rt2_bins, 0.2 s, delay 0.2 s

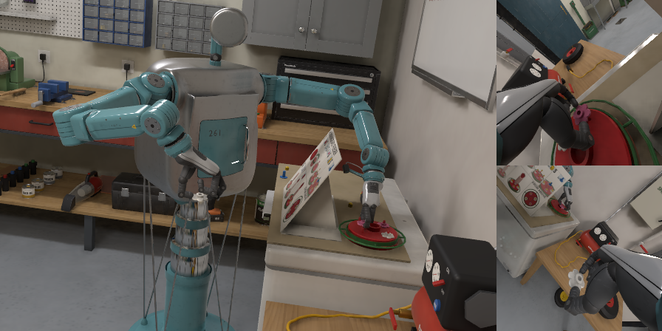R 471 -356 226, 0 0 -100, 59 81 0, 19, tips 17 22 106, 17 69 108, 7 43 68. L 557 231 67, 0 0 -100, -68 73 0, 22, tips 17 -21 107, 17 -71 108, 6 -44 63. Base. Camera 1366 -1091 682, -68 67 -29, 67 73 10

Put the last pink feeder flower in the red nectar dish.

0 128 128 128 128 128 128 210 128 128 128 128 128 128 128 128 128 129 129 125 128 128 126 238 128 128 128 128 128 128 128 128 128 128 128 128
